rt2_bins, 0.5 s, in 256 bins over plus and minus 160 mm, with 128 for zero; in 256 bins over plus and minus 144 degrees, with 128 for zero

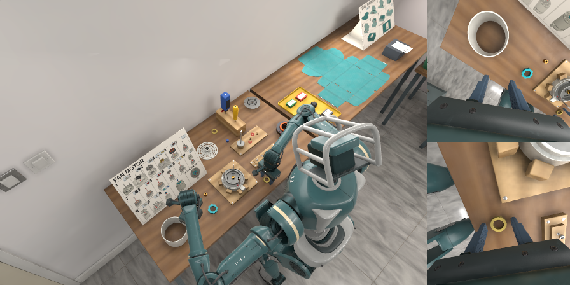R 290 -35 796, 0 0 -100, 100 -1 0, 52. L 320 414 961, 0 0 -100, 39 -92 0, 43. Base. Camera -100 600 2147, 46 -35 -82, -66 -75 -4

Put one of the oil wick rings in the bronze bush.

0 128 128 126 128 128 128 228 128 128 128 128 128 128 156 128 128 128
